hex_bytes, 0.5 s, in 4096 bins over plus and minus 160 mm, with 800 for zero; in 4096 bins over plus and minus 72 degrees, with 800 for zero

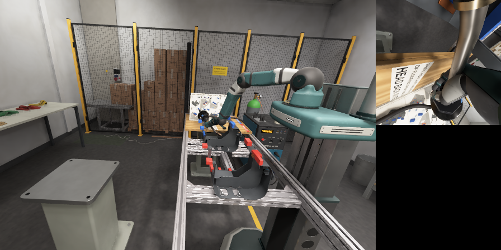R 217 447 1357, 13 7 99, -85 52 7, 6, tips 15 37 123, 21 52 124, 6 64 128. Base. Camera 517, 2 34 94, 100 -5 0

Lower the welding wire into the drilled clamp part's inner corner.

76C8037A17FD85188CFFF800800800800800800800800800800800800
